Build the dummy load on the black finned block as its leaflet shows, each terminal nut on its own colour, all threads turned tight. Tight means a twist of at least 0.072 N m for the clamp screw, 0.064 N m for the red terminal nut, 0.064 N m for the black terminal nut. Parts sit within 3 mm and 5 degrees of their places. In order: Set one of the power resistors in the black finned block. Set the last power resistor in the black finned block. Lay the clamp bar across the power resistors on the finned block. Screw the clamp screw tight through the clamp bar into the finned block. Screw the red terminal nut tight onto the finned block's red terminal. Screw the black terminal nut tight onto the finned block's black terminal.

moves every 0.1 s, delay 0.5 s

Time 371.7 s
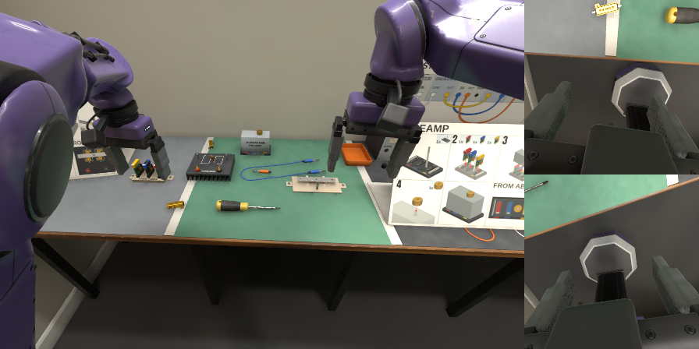C539 R546564332500600500599500484094e593522263 L434581349500600500599500485094e465513271 E510540

hold
R500497500 L500497500
R500491500e500491500 L500491500e500491500
R500482500e500482500 L500482500e500482500
R500473499e500474500 L500473500e500474500
R500468499e498472499 L500468499e499473499
R500470500e499473500 L500470500e499474499
R500473500e499474500 L500473500e499474500
R500475500e500475500 L500476500e500475500
R500477500e501476500 L500478500e500475500
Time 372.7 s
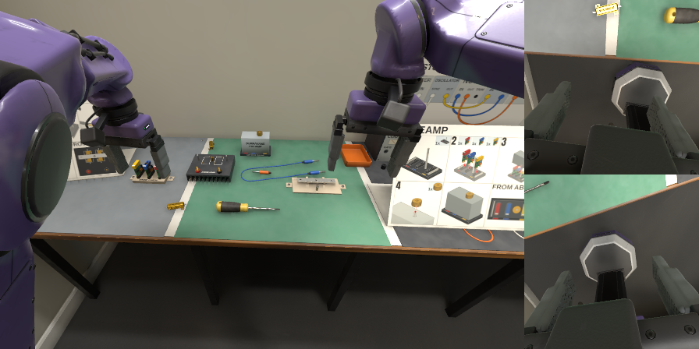C540 R546564332500600500599500484094e593521263 L434581349500600500599500485094e465512271 E510540

R500484500e503479501 L500484500e502478501
hold
L500498500
hold
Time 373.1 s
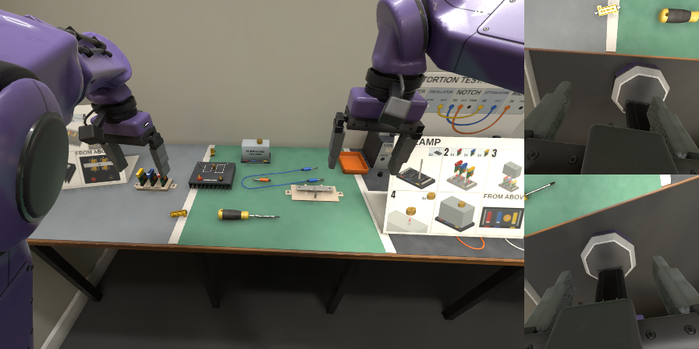C539 R546562332500600500599500484094e592520263 L434579349500600500599500485094e464512271 E510540

hold
hold
hold
E507502
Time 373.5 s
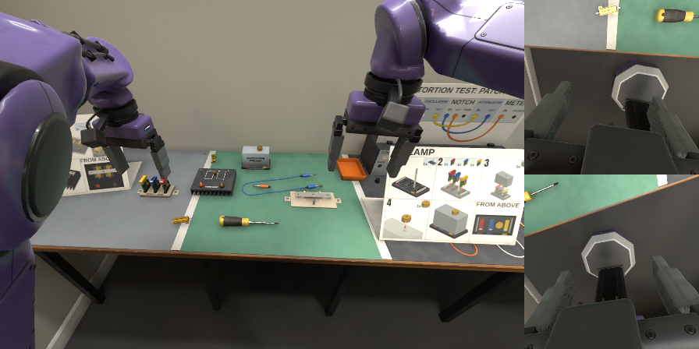C539 R546564332500600500599500484094e593522264 L434582349500600500599500485094e465514272 E510540

E529506
E560513
E586519
E594521
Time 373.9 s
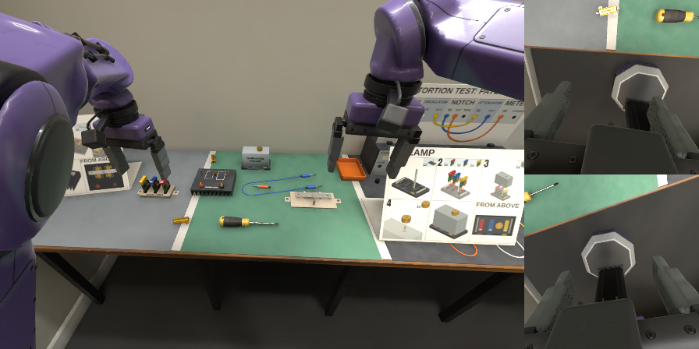C539 R546564332500600500599500484094e593522263 L434581349500600500599500485094e465513272 E510540

E579518
hold
hold
hold
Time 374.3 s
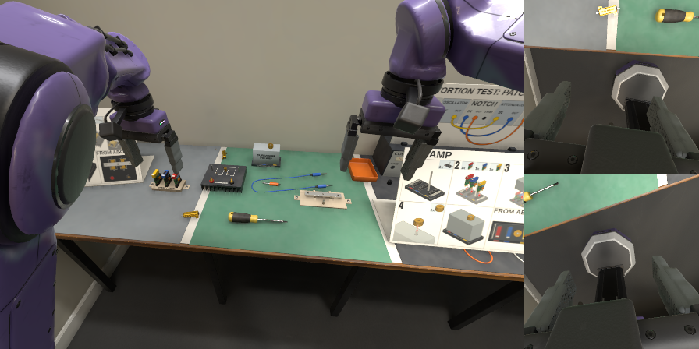C542 R563564323500600500594500467094e597521247 L457581360500600500594500467094e473513278 E520542

hold
hold
hold
hold
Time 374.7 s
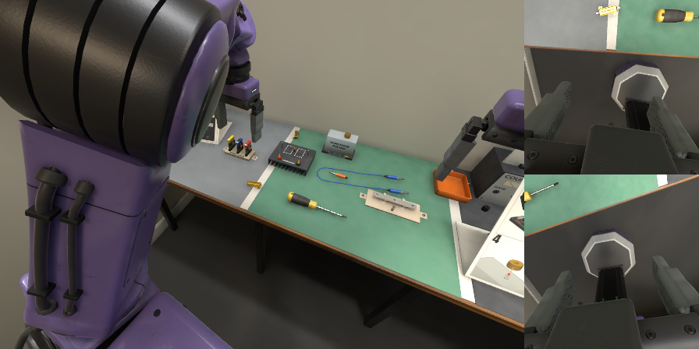C545 R585562305500600500583500444094e598520223 L491579368500600500583500444094e486512285 E535546

L500501500
L501506499498502501500
L501516498495506503500e497502511
L503530496491512506500e494503521
L504543495487518508500e490505532
L507554493484524510500e488509542
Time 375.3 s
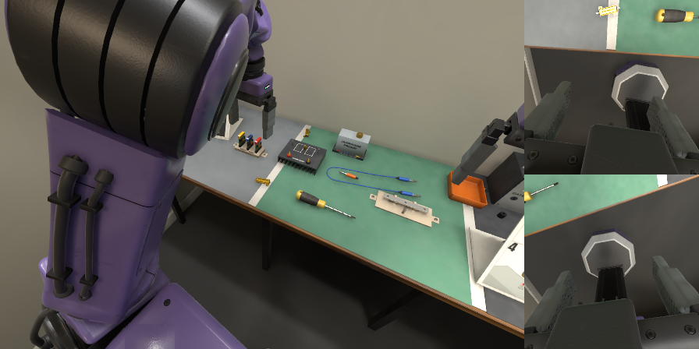C545 R586562303500600500582500442094e598520221 L494579368500600500582500443094e487512285 E536546

L509561491483529509500e484514550
L513564491483533507500e481520555
L517563492484536503500e477527558
L521560496487538498500e473533558
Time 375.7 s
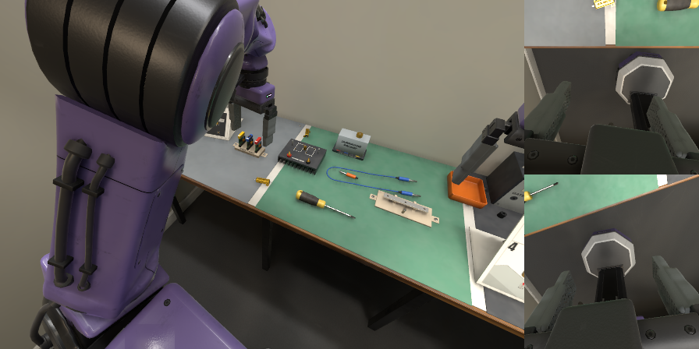C545 R586562303500600500582500442094e598520221 L495591367492599489572498430094e485513292 E536546

L523554501490537493500e468539556
L524547509494534489500e464543552
L523538518499530485500e461545546
L520529528504524483500e459545538
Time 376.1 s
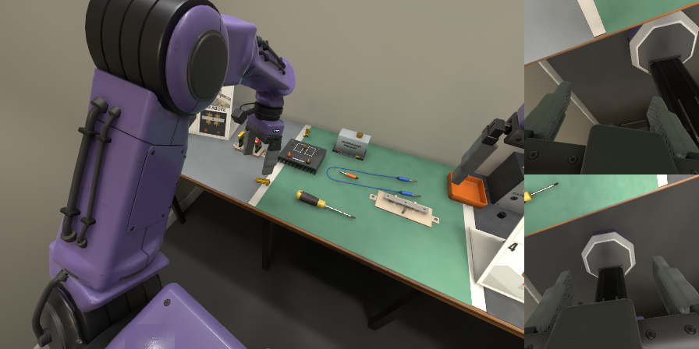C545 R586562303500600500582500442094e598520221 L500613363476594475538485409094e478519311 E536546

L514521536507518483500e458545530
L506514541510512485500e459542523
L498508544511508487500e461538516
L492504542511504489500e465530510
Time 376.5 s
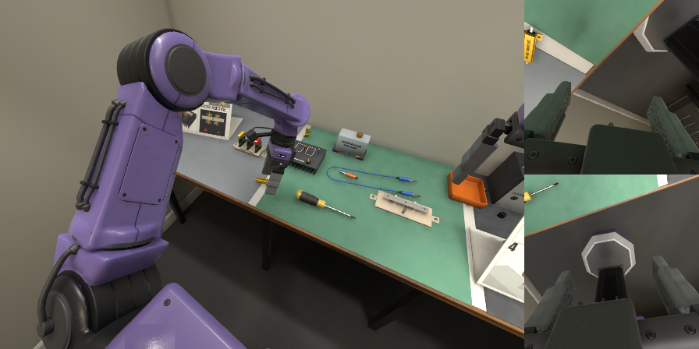C545 R586562303500600500582500442094e598520221 L507629366477594477500476403094e467534330 E536546

L489501537510502492500e472524506
L489500528508500495500e480517503
L492500517505500497500
L496500507
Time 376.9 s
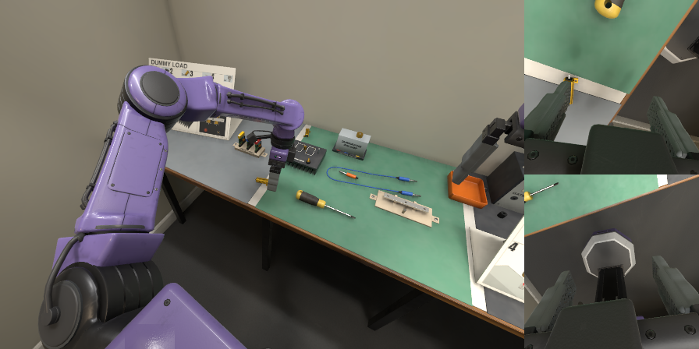C545 R586562303500600500582500442094e598520221 L510635380492599489478488403094e452549339 E536546

hold
hold
hold
L500511500500500500460
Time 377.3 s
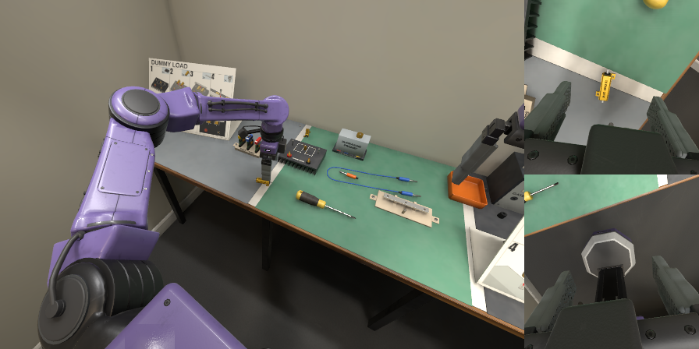C545 R586562303500600500582500442094e598520221 L506635391500600500477500403094e444556340 E536546

L500522500500499500460
L500532500500499500460
L501533500500499500467
L500529500
L500524500
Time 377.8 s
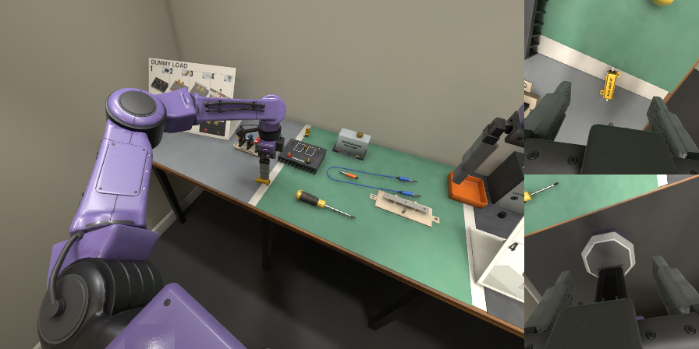C545 R586562303500600500582500442094e598520221 L506635392500600500476500403092e444557340 E536546

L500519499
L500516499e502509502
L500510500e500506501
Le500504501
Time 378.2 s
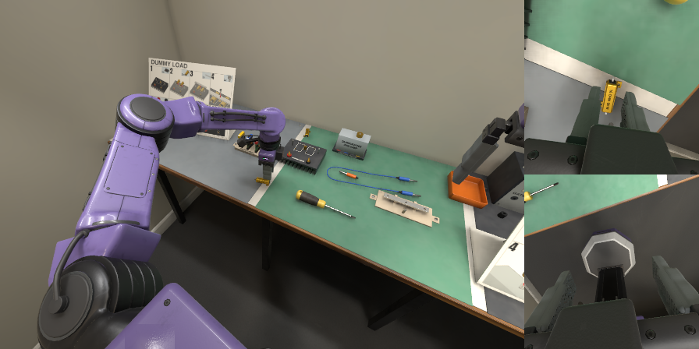C545 R586562303500600500582500442094e598520221 L506648392500600500478500403028e446561341 E536546

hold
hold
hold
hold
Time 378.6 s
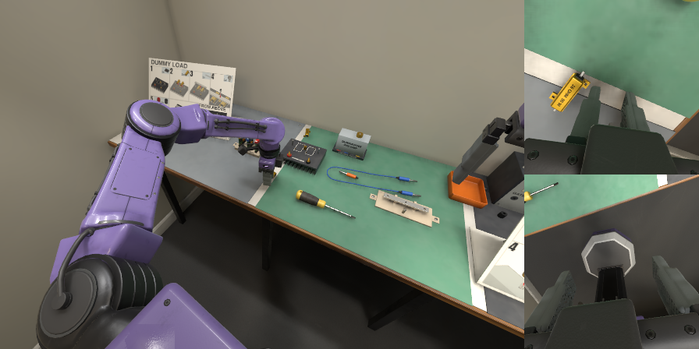C545 R586562303500600500582500442094e598520221 L506653391500600500478500403028e447564342 E536546

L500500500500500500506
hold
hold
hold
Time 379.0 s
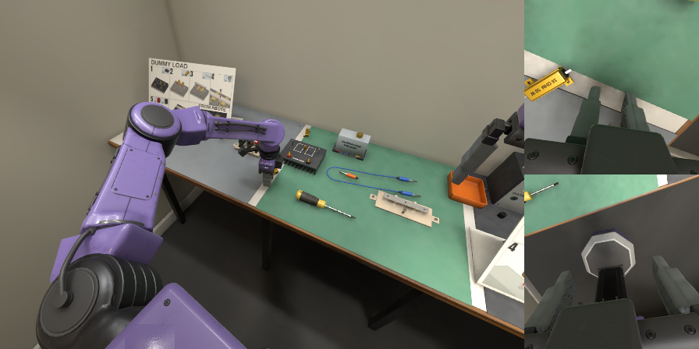C545 R586562303500600500582500442094e598520221 L506653392500600500478500403028e447564342 E536546

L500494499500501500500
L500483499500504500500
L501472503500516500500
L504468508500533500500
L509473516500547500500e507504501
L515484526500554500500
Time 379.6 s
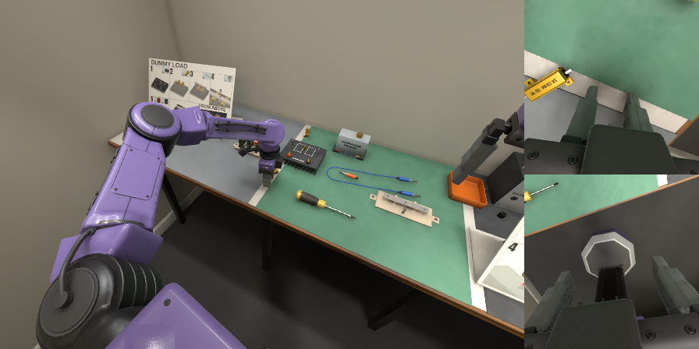C545 R586562303500600500582500442094e598520221 L506653392500600500478500403034e447564342 E536546

L517494530500551500500
L516499528500543500500
L511500519500529500500
hold
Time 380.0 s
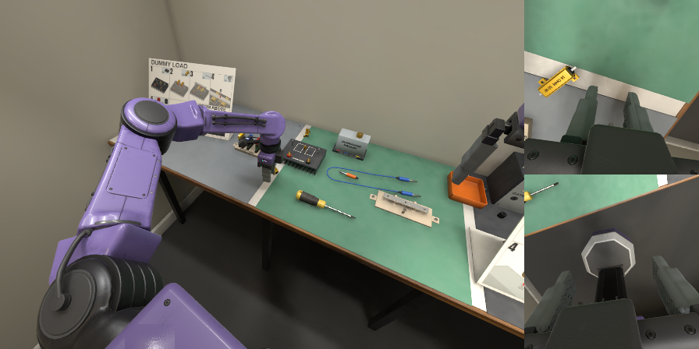C545 R586562303500600500582500442094e598520222 L507644393500600500454500411034e447562342 E536546

L502500503
hold
L500500501501500500500
hold
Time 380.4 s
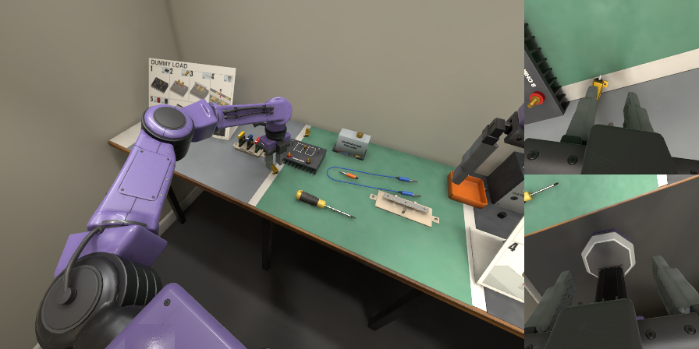C545 R586562303500600500582500442094e598520221 L512641403500600499412500452034e458568343 E536546

L500500500
hold
L500505500500499500494
L502516501500496500500
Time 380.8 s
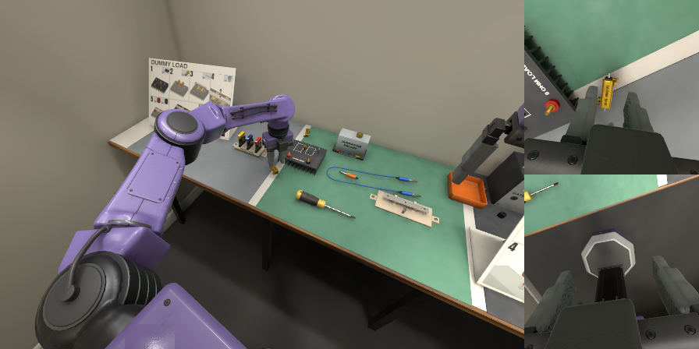C545 R586562303500600500582500442094e598520221 L513641404500600499409500459034e459568343 E536546

L503524502500495500500
L503526501500496500500
L502522501
L500519500500499500500
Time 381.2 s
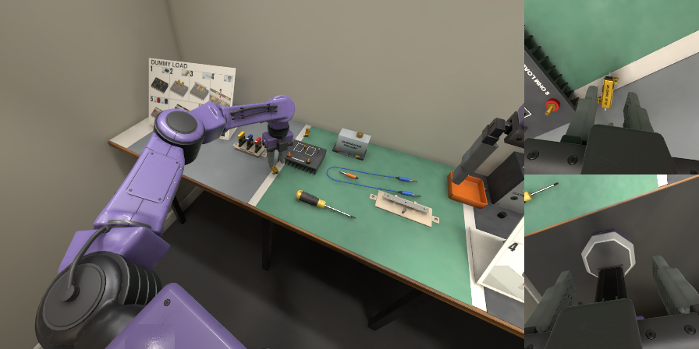C545 R586562303500600500582500442094e598520221 L513642404500600500409500459028e459568343 E536546

L500514500
hold
hold
hold
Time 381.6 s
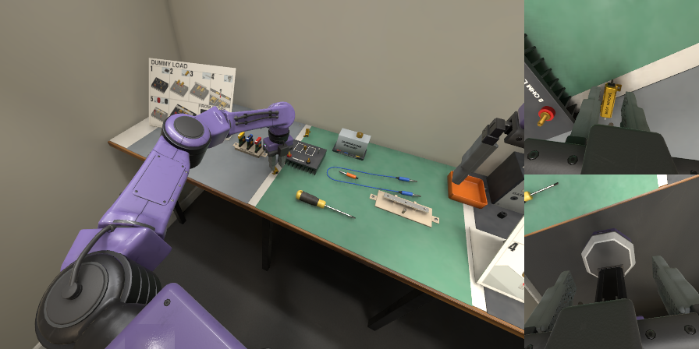C545 R586562303500600500582500442094e598520221 L514649405500600500411500455028e462572343 E536546

hold
hold
L499500500500500500472
hold
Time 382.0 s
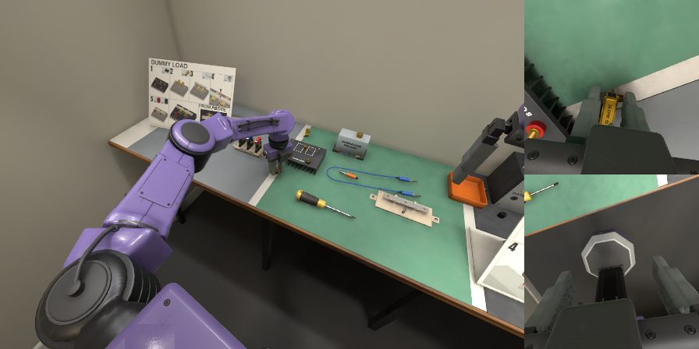C545 R586562303500600500582500442094e598520221 L514654405500600500411500454028e463574343 E536546

L500500500
hold
L500498500
L500489500
L500477499500497500500e492490500
L499462497500488499500e486481500
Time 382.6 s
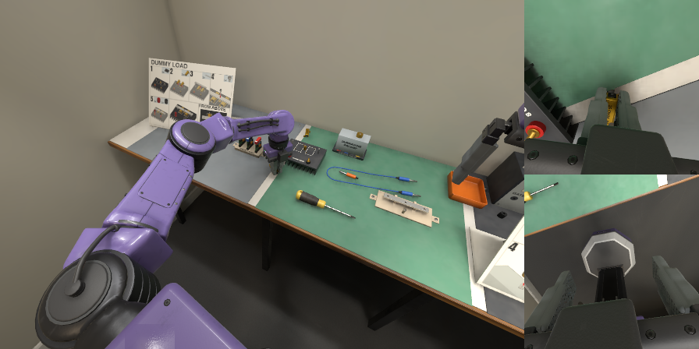C545 R586562303500600500582500442094e598520221 L514654405500600500411500455014e463574343 E536546

L498453493500476500500e484475499
L494447482500466500500
L490450469500460500500
L484459454500456500500
L480470444499455500500
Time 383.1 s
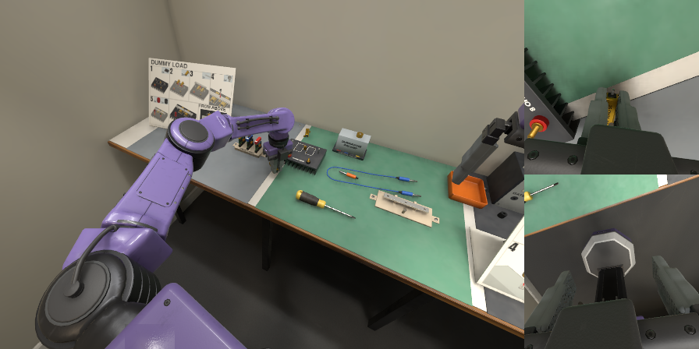C545 R586562303500600500582500442094e598520221 L514649405500600500412500453014e461571343 E536546

L478479437498456500500e451473483
L477483435498457500500e452480481
L477484434498458500500e455485480
L477484434498459501500e458487478
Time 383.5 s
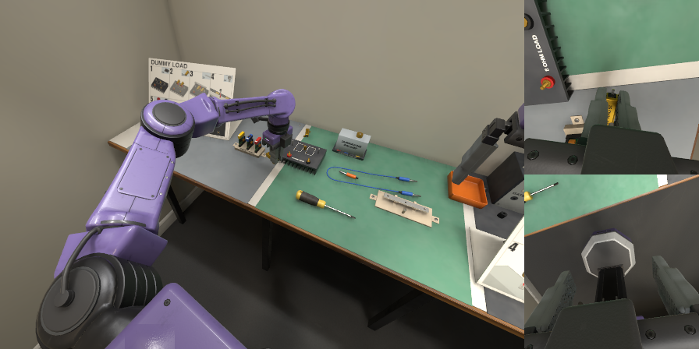C545 R586562303500600500582500442094e598520221 L512631398501600501438501421014e448557341 E536546

L478485436498460501500e462490478
L480486440499462501500e466493479
L484489451499469500500
L488492464499478501500
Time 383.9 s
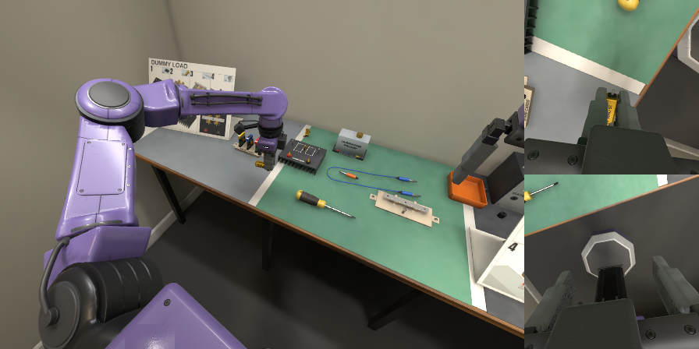C545 R586562303500600500582500442094e598520221 L505623376501600502488502401014e431549334 E536546

L493496480499487501500
L497499492499494501500
hold
hold
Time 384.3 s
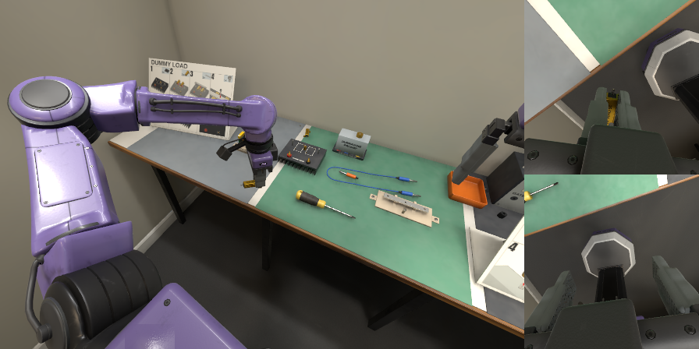C545 R586562303500600500582500442094e598520222 L497617352501600502539501408014e418547326 E536546

hold
hold
B500500505
B500500515
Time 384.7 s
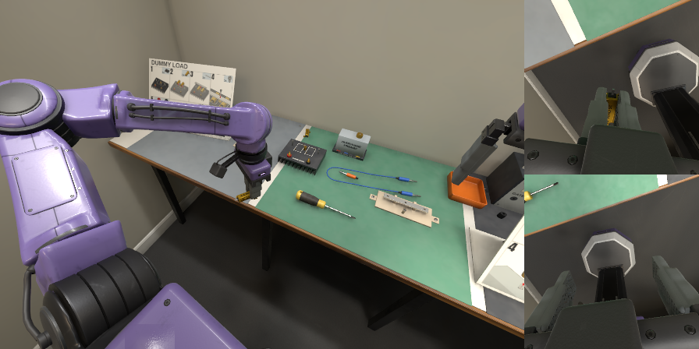C545 R586562303500600500582500442094e598520221 L495617347500600501550501413014e416546324 E536546

B500500527
R498500501 L498500500 B500500539
B500500548
B500500558
L499500500 B500500565
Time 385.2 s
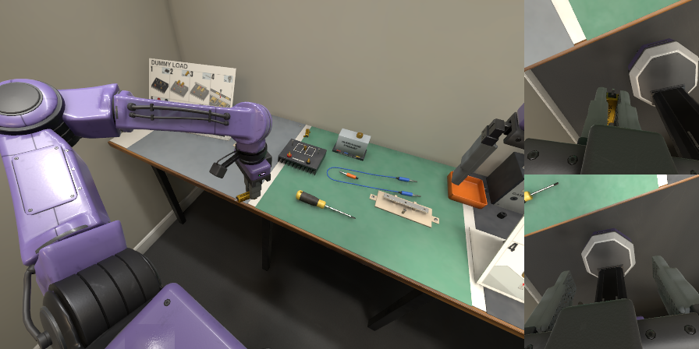C545 R586562303500600500582500442094e598520222 L495617347500600500550501413014e415546324 E536546

B500500572
R499499500 L499499500 B500500577
B500500582
B500500585
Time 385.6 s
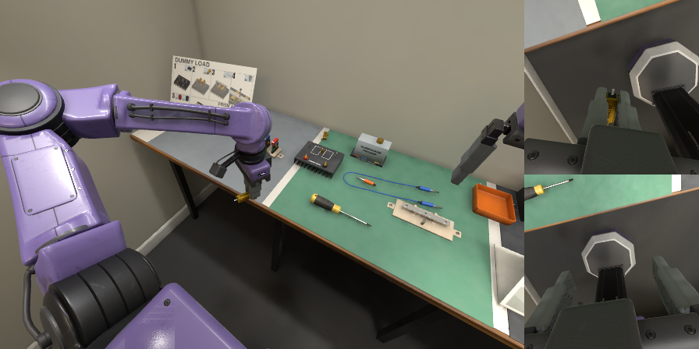C545 R586562304500600500582500442094e598520224 L495617347500600500550500413014e413546323 E536546

R499500500 L499500500 B500500586
R500500500 B500500585
B500500583
L500500499 B500500579
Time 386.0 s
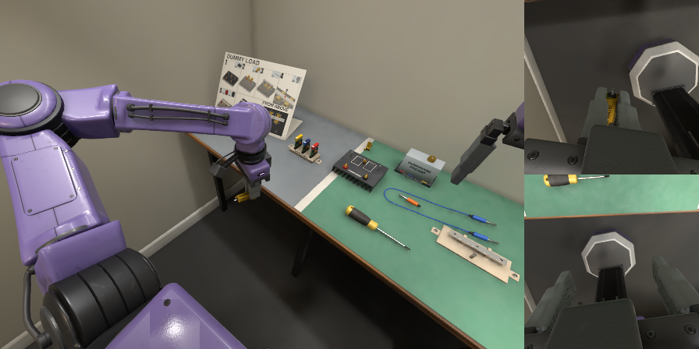C545 R586562304500600500582500442094e598520225 L495617347500600500549500413014e412546322 E536546

B500500574
B500500567
B500500559
R501500499 B500500550
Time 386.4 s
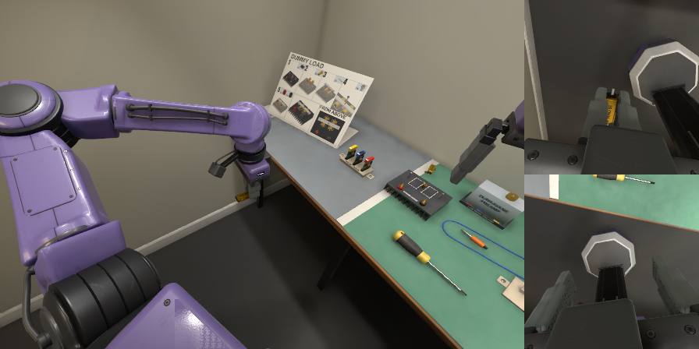C545 R586562304500600500582500442094e598520225 L494617347500600500549500413014e412547322 E536546

B500500540
L502499500 B500500529
R501500498 B500500518
hold
